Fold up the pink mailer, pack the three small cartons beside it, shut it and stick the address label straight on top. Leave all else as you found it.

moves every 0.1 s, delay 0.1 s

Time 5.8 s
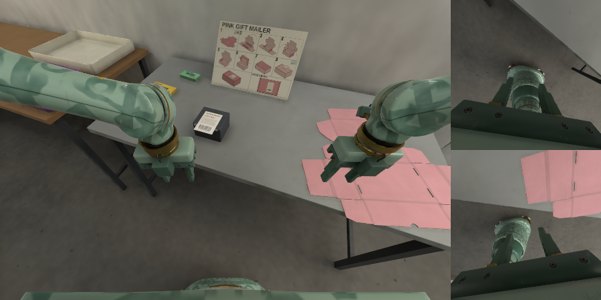C552 R570601304497600499600503500050e618499273 L475601306506600500600494500050e405522295 E500552

R447507512501500503500e477522535 L464507506
R466504507e484513521 L478504503
R489501502e496505506 L494501500500500500500
hold
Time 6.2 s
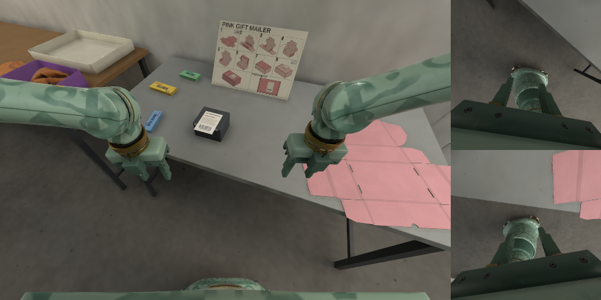C552 R550604309494600499600506500050e610508287 L461604309507600500600493500050e393526286 E500552

hold
hold
L499500500
hold
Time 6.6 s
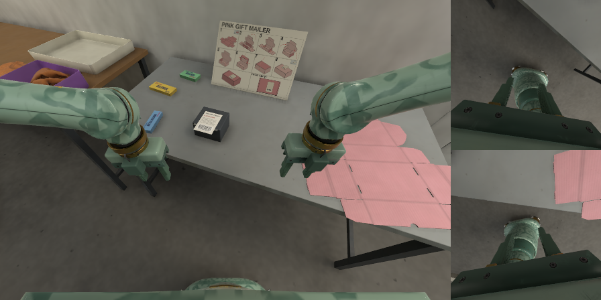C552 R550604309493600500600507500050e610508287 L461604309507600500600493500050e392526287 E500552

R500499499
hold
hold
R500499500
hold
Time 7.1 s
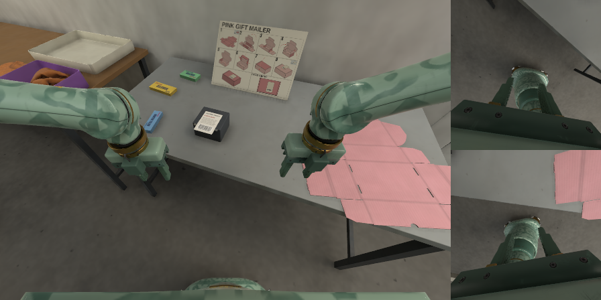C552 R550604309493600500600507500050e610508287 L461604309507600500600493500050e392526287 E500552

B500498500
B501493499
B502486499
B504478499
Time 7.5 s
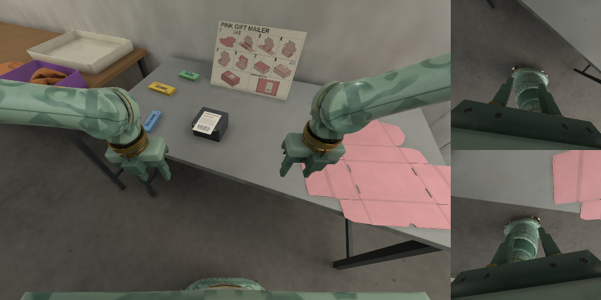C552 R550604309493600500600507500050e609508287 L461604309507600500600493500050e392526287 E500552

B505470498
B506463497
B507457497
B507452496
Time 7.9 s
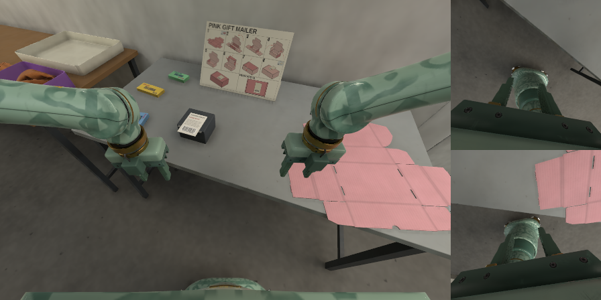C552 R550604309493600500600507500050e607508287 L461604309507600500600493500050e390526286 E500552

B508446496
B509442496
B509439496
B509437495
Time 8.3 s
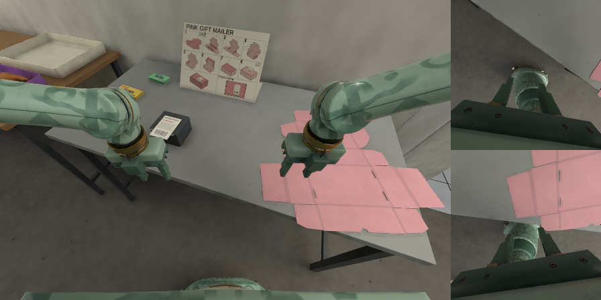C552 R550604309493600500600507500050e606508287 L461604309507600500600493500050e389526286 E500552

B510435495
B510435495
B510436495
B510437496
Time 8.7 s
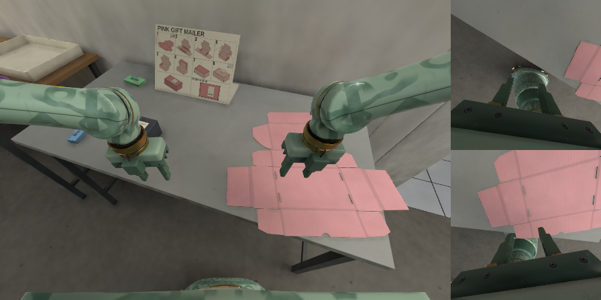C552 R550604309493600500600507500050e606508287 L461604309507600500600493500050e388526286 E500552

B509439496
B509443496
B508447496
B507452496
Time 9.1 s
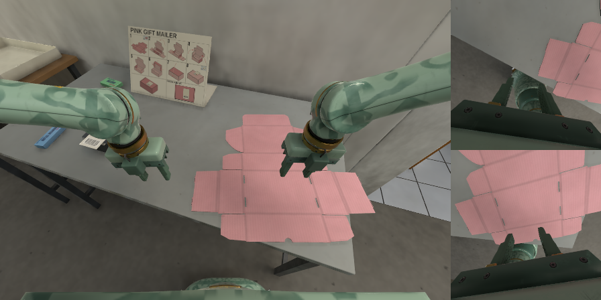C552 R550604309493600500600507500050e606508287 L461604309507600500600493500050e389526286 E500552

B507458497
B506463497
B504471498
B503478499
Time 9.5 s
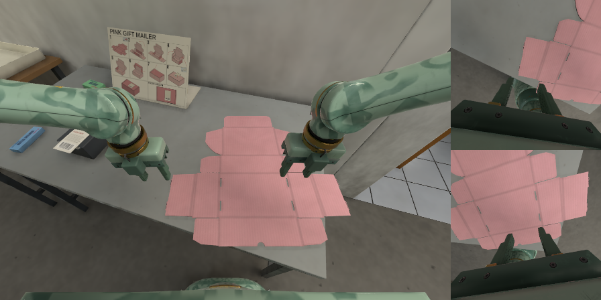C552 R549604309493600500600507500050e607508287 L461604309507600500600493500050e390526286 E500552

B502486499
B501494499
hold
hold
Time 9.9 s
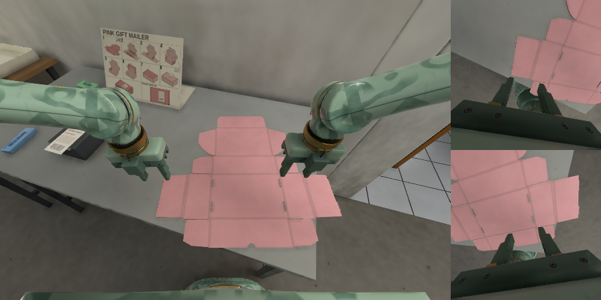C552 R550604309493600500600507500050e609508287 L461604309507600500600493500050e392526287 E500552

hold
hold
hold
R503498501500501499500
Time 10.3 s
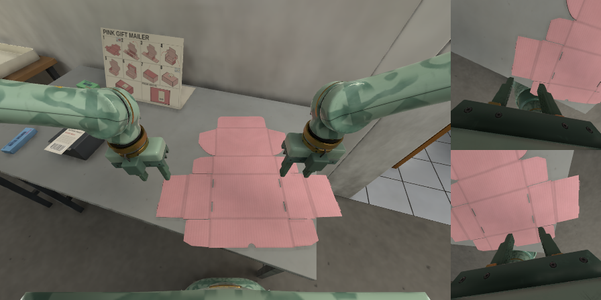C552 R550604309493600500600507500050e609508287 L461604309507600500600493500050e392526287 E500552

R510496504501502498500
R519494507502504497500
R528492508503506496500
R536489510504507495500
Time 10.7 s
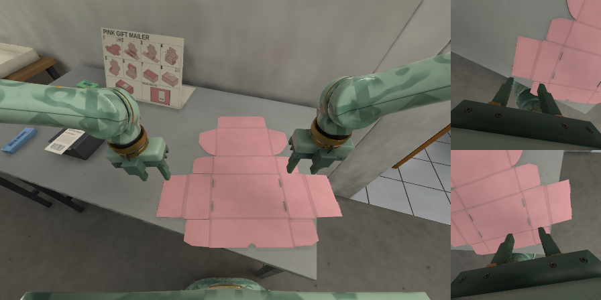C552 R556602311497600502600503495050e611507285 L461604309507600500600493500050e392526287 E500552

R542487510504509494500
R548485508504511494500
R552483505504512494500e520490468
R555483501504513494500e520492465
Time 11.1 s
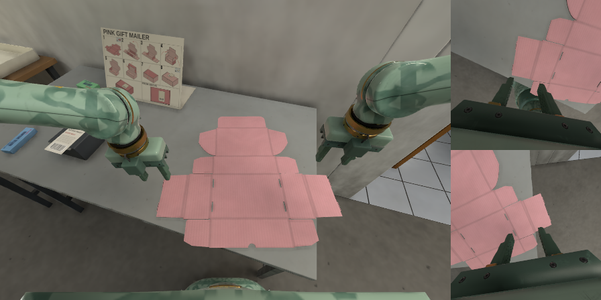C552 R575596315505600508598497480050e620503274 L461604309507600500600493500050e392526287 E500552

R556484496503514495500e522498462
R554487491502515497500
R549491487502514499500
R543497483501513500500
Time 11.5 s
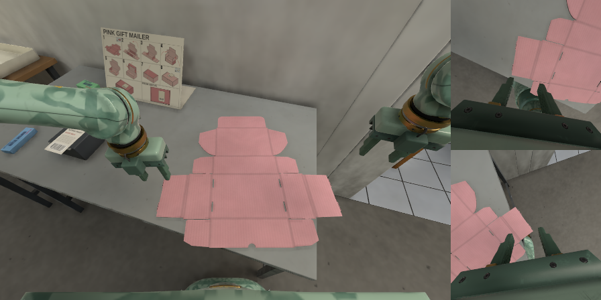C552 R599590313512599511591493460050e630503257 L461604309507600500600493500050e392526287 E500552

R534503481499512502500
R525508481498510504500e517529470
R515513482498507506500e515537474
R504518485497504507500e512541482
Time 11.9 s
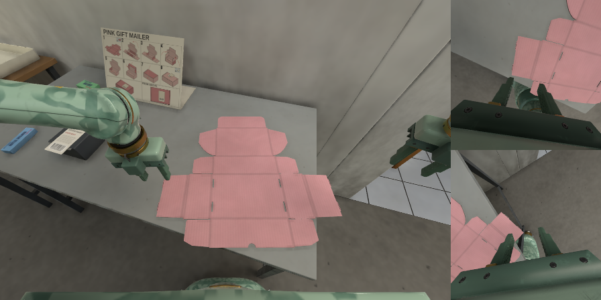C552 R613592305507599508584498446050e640514240 L461604309507600500600493500050e392526287 E500552

R493520489497501508500e508544491
R484520494497497508500e505543497
R476519499497494507500
R470516503497491506500e498542516
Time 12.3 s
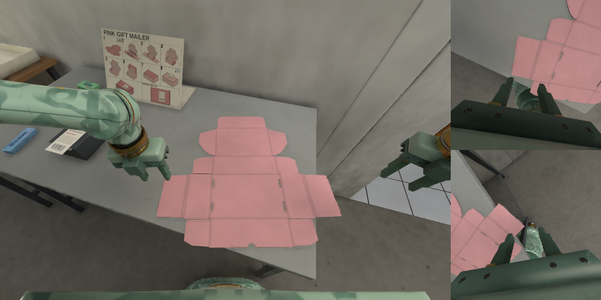C552 R608601302495600504584507447050e644534235 L461605309507600500600493500050e392527287 E500552

R466513507498489506500e495537521
R464508510499487505500e493532524
R464505510500486503500e490524529
R466502511501485501500e489518530
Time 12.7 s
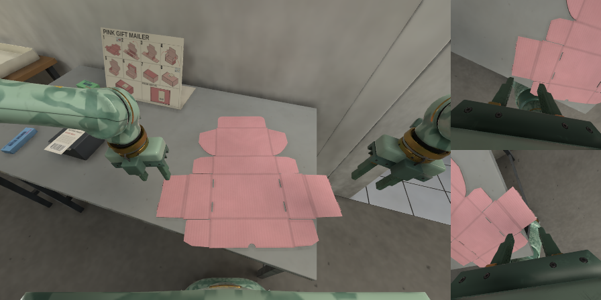C552 R593606305486599499592513462050e642550244 L461604309507600500600493500050e392526287 E500552

R469499511501485499500e488514530
R471498510501486498500e488509529
R474496509502487498500e488505527
R479495508502489498500e489503523
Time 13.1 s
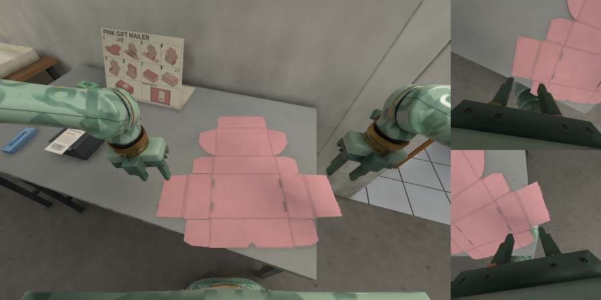C552 R579606310488599498598511484050e636556257 L461604309507600500600493500050e392526287 E500552

R483495507502490498500e491500519
R487496505502492498500e492498515
R491497503501494498500e494498511
R494497502501497498500
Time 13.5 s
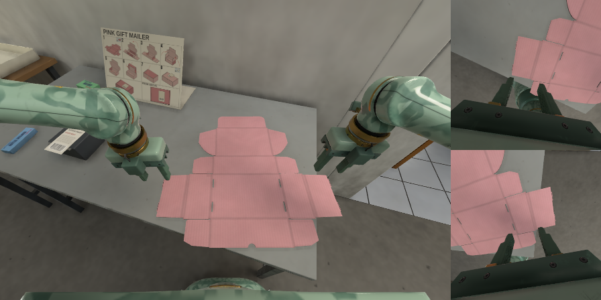C552 R572604313492600499600508498050e632557266 L461604309507600500600493500050e392526287 E500552

R497498501501499499500
hold
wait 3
R501500499
hold
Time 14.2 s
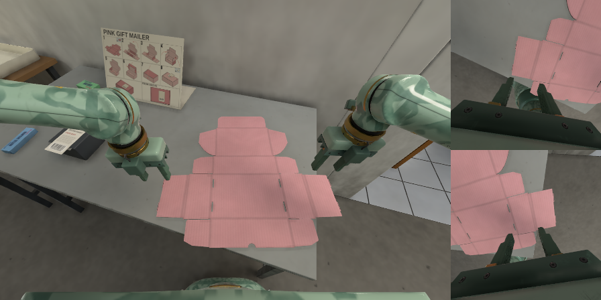C552 R571604313493600500600507500050e631556268 L461604309507600500600493500050e392526287 E500552

hold
hold
R499516514 L509514517
R498532529499500500500 L518528534
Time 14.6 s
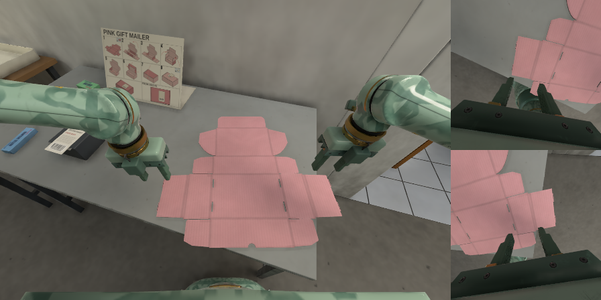C552 R571604314493600500600507500050e631556268 L461605310507600501600493500050e392526287 E500552

R497539536 L521534541
R497538535 L521533540501499500500
R497537533 L521532539
R497536532501500501500 L520532538
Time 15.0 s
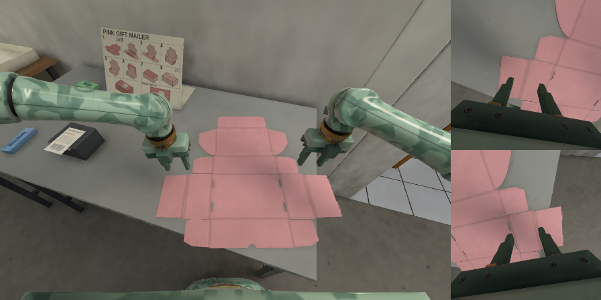C552 R570621329493600498600507500050e623566275 L470620327507600500600493501050e405535297 E500552

R497536528 L518533535501500500500
R498534522500500500500 L515533530
R499531512 L509531517
R500527504 L503528506
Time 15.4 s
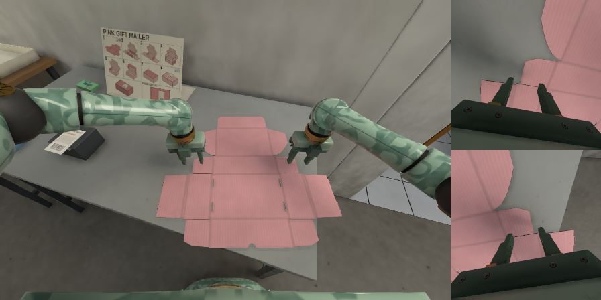C552 R569637340493600497600508501050e612574280 L478634341506600499600494501050e420547303 E500552

R500519500 L500520501
R500512500 L500512500
R500509500 L500508500501500501500
R500507500501500500500 L500507499
